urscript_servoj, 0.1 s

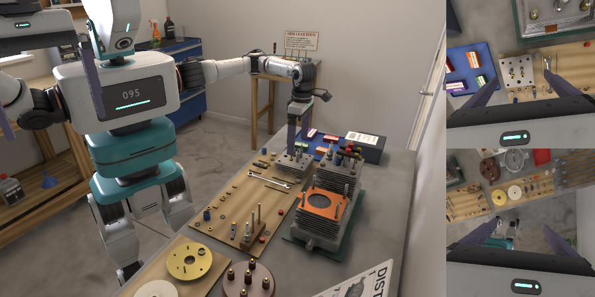R joints 151 28 -121 75 -41 107 -140, 420 -200 461, 0 0 -100, 0 -100 0, 128. L joints 108 100 -103 110 -91 95 -145, 317 511 127, 0 0 -100, 40 -92 0, 128. Torso joints 388. Base. Camera 953 -205 652, -73 46 -50, 55 83 -5
servoj([2.6423, 0.4829, -2.1193, 1.3053, -0.7072, 1.8722, -2.4497]) # right
rq_move(0) # right
servoj([1.8814, 1.7367, -1.7968, 1.9281, -1.5885, 1.6658, -2.5322]) # left
rq_move(1) # left
set_torso([0.388])
set_base([0.000, 0.000, 0.0000])

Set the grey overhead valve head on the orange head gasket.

servoj([2.6427, 0.4820, -2.1193, 1.3031, -0.7078, 1.8737, -2.4512]) # right
servoj([1.8578, 1.7882, -1.8819, 1.9408, -1.6391, 1.5683, -2.5661]) # left
